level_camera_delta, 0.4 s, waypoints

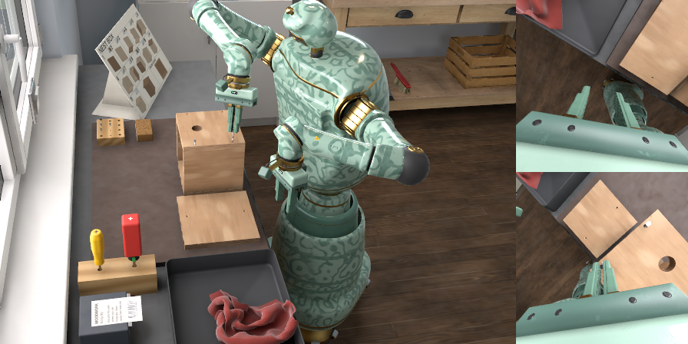R -14 966 1510, -5 95 -31, -95 5 30, 6. L 131 1028 1263, 0 100 0, -49 0 87, 44. Base. Camera 1215, 3 59 80, 100 -6 0

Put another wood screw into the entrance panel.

R499506500501500500494 L499500500 B500500500
